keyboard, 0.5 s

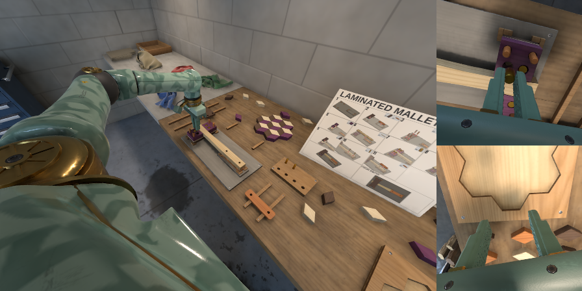R 518 405 -126, 0 100 0, 67 0 74, 48. L -102 459 565, -1 100 0, -62 0 78, 13. Base. Camera 552, 0 72 69, 100 0 0

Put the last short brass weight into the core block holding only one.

L> f10 s1 l1 x13
